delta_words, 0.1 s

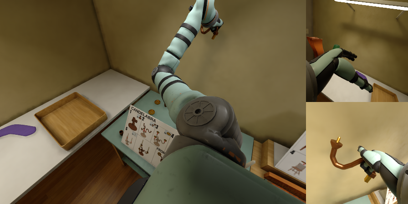R 293 190 666, 12 88 46, 94 -25 24, 0, tips 45 84 65, 19 39 47, 4 38 45. L -515 115 20, -21 44 87, 98 13 17, 81, tips 13 10 103, 18 -89 104, 3 -89 105. Base. Head -54 45. Camera 817, 0 71 71, 100 0 0

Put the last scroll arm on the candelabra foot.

R left 36 down 35 away 30 ccw 4t501501500i500502499m500503499 L left 1 tipaway 0
